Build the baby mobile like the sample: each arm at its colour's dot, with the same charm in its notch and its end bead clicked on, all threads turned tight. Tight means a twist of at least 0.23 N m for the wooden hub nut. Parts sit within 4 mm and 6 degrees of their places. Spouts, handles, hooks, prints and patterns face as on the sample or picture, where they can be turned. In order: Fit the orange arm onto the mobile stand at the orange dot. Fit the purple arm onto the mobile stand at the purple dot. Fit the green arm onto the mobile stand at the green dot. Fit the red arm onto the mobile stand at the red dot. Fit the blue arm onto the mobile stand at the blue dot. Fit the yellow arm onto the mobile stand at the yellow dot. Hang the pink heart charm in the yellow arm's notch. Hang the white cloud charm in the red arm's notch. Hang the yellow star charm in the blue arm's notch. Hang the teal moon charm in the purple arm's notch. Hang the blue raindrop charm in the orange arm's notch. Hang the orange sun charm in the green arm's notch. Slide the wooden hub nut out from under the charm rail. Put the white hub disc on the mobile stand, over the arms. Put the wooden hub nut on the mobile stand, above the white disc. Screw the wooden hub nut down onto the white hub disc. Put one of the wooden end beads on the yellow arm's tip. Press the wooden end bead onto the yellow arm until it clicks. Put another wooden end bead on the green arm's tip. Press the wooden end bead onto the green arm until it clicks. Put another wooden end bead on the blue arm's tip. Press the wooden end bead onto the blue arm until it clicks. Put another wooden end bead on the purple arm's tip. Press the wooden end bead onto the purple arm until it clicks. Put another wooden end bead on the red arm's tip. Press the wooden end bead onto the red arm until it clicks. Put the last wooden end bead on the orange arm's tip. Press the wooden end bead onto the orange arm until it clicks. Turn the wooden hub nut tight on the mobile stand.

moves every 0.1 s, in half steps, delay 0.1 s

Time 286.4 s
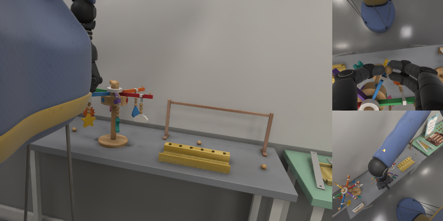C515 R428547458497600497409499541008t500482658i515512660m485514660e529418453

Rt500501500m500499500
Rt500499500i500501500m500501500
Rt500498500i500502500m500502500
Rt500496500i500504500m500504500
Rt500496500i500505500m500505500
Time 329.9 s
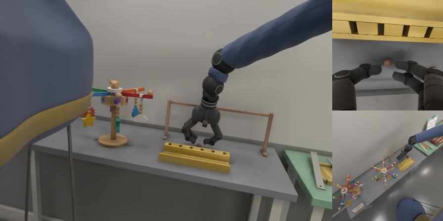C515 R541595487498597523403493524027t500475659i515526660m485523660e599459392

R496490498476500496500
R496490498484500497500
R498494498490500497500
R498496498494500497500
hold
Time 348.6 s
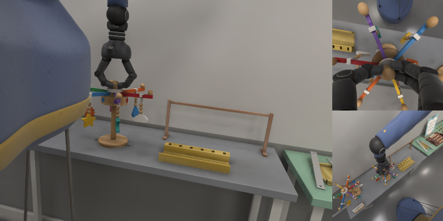C515 R453545483500600500402500519016t500480658i515512658m485524661e544416444

R501494510500520500500
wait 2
Rt500514492i500493496m500482493
Rt500505498i500498499m500493498
Rt500499500i500501500m500500501
R501496510t500498500i500502500m500501500
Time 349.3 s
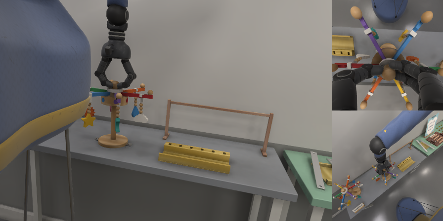C515 R453545483500600501403499525017t500479658i515512659m485526662e545417444

Rt500497499i500503499m500502499
Rt500496500i500504499m500503500
Rt500491500i500515500m500507499
Rt500494500i500518501m500507499
Rt500496500i500519502m500506499
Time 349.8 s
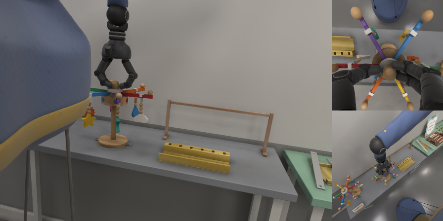C515 R453545483500600500404500526033t500471658i515520657m485532660e545417444

Ri500517503
Ri500502501m500497500
Ri500496500m500494500
Ri500494500
R498490496
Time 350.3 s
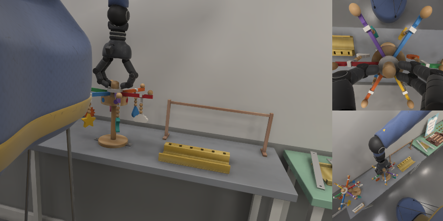C515 R453545484500600500404500527039t500470658i515531660m485531660e545417444

R498484498e496488498
R496472498
R494458495t500495500i500505500m500505500
R495442492t500491507i500514512m500514512
R493430487t500483517i500516517m500516517
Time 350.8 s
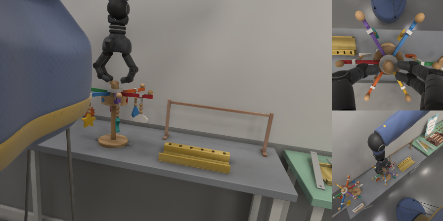C515 R453536483500600500404499527046t500465660i515534663m485534663e545411442

R493422483t500474517i500523515m500523515e502454480
R490418479t500474510i500523507m500523507e498444478
R488418477i500518502m500518502e488420471
R488418479e487418467
R490424481t500497499i500504500m500504500e492440471
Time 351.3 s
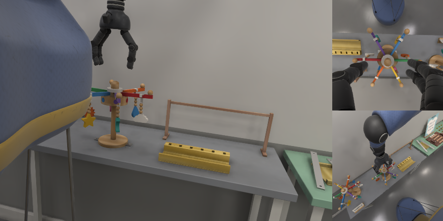C515 R451518479500600501404499527106t500435677i515563678m485563678e545398436

R491436483e500464478
R495456490e501476484
R497472492e501490492
R496484496e500496496
hold
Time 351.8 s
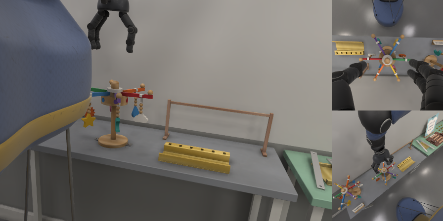C515 R450505476500600500404500527110t500433676i515566678m485565678e544386430

hold
hold
hold
hold
hold
